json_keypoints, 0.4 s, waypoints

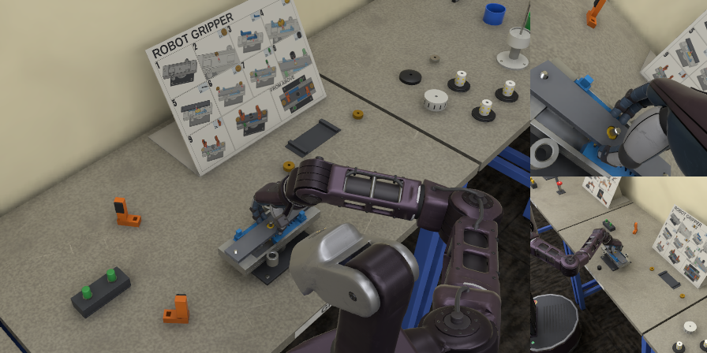R 554 -120 68, 0 -2 -100, 92 39 -1, 34, tips 13 15 105, 20 61 105, 5 61 106, -8 36 47, -18 36 43. Base. Camera -245 235 1046, 66 -28 -70, -39 -92 0
{"arm": {"points": [553.7, -117.1, 188.0, 529.4, -130.4, 68.2, 578.9, -109.6, 67.9], "thumb": [12.6, 15.2, 104.5], "index": [20.1, 61.5, 105.3], "middle": [5.2, 61.5, 105.5], "ring": [-8.3, 35.9, 46.7], "little": [-18.3, 35.5, 42.6]}, "base": [0.0, 0.0, 0.000]}

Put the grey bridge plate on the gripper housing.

{"arm": {"points": [553.5, -117.2, 188.4, 528.2, -131.0, 68.6, 580.0, -109.2, 68.3], "thumb": [12.5, 12.9, 104.5], "index": [20.1, 63.5, 105.3], "middle": [5.2, 63.5, 105.5], "ring": [-8.4, 36.1, 46.4], "little": [-18.0, 35.5, 42.6]}}
